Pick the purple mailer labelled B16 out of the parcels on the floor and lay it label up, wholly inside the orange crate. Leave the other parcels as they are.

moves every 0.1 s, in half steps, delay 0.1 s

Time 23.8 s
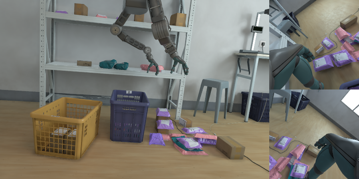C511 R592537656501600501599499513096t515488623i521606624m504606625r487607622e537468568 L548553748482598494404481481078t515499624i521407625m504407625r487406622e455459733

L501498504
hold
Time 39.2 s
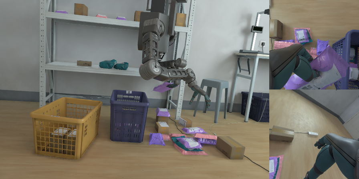C511 R621583592501600500592499462096t515488623i521606624m504606625r487607622e526527544 L578570682443567548462427557001t516468624i521450625m505454625r487450623e551530750

hold
hold
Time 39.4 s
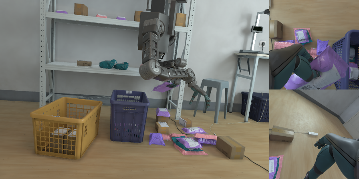C511 R621583592501600500592499462096t515488623i521606624m504606625r487607622e526527544 L578570682443567548462427557001t516468624i521450625m505454625r487450623e551530750

hold
hold
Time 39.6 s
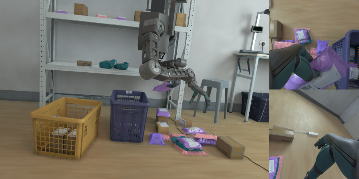C511 R621583592501600500592499462096t515488623i521606624m504606625r487607622e526527544 L578570682443567548462427557001t516468624i521450625m505454625r487450623e551530750

hold
hold
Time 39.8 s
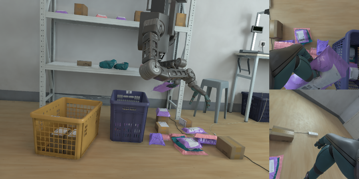C511 R621583592501600500592499462096t515488623i521606624m504606625r487607622e526527544 L578570682443567548462427557001t516468624i521450625m505454625r487450623e551530750

hold
hold
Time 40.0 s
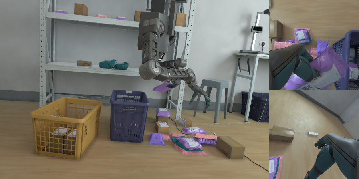C511 R621583592501600500592499462096t515488623i521606624m504606625r487607622e526527544 L578570682443567548462427556001t516468624i521450625m505454625r487450623e551530750

hold
hold
